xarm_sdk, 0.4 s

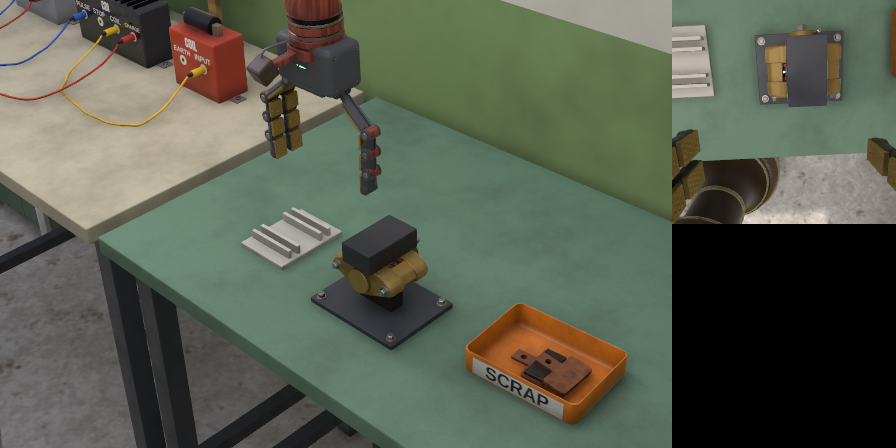R 642 -100 1071, 1 0 -100, 35 -94 1, 132. Camera 230 -1146 1752, 31 77 -56, 92 -40 -4
arm.set_servo_cartesian([641.9, -100.0, 1071.4, 179.5, -0.6, 20.3])
arm.set_gripper_position(848)

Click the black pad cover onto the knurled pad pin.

arm.set_servo_cartesian([636.4, -99.1, 1073.7, 179.8, 0.0, 20.2])
